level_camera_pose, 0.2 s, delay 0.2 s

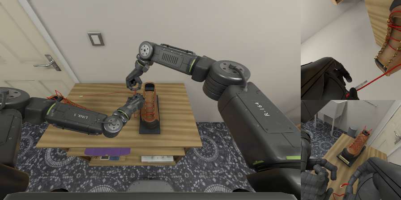R -76 403 398, 14 95 -28, -98 17 12, 0, tips 15 32 91, 16 43 92, 6 37 54, -8 35 48, -18 35 43. L -75 420 373, -17 15 97, -98 0 -17, 6, tips 14 -26 90, 15 -53 92, 5 -37 62, -9 -34 55, -18 -33 50. Base. Head 0 50. Camera 714, 0 77 64, 100 0 0
R481601349514595472402517512000t500500500i500500500m500500500r500500500l500500500 L481605343483515597402500483006t500500500i500500500m500500500r500500500l500500500 B500500500 E500500

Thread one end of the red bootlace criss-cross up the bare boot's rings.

R481601350514595472402517512001t500506497i501494496l501499501 L481606348483507598402502483006i500501500r500500499
